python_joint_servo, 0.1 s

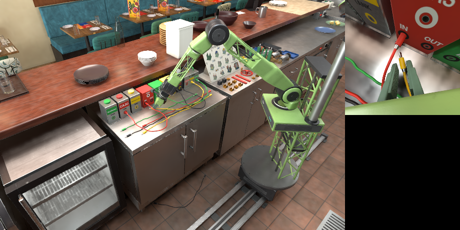R joints -6 49 99 -82 13 88, 1013 51 890, 52 -17 -84, -9 -98 15, 21. Torso joints 656. Base. Camera 756 1445 1913, 7 -79 -61, -100 -8 -1
arm.servo_j([-0.111, 0.848, 1.730, -1.438, 0.233, 1.528])
arm.gripper.move(0.021)
torso.move(0.656)
base.move(0.000, 0.000, 0.000)

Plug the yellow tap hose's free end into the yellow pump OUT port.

arm.servo_j([-0.108, 0.867, 1.714, -1.453, 0.234, 1.540])
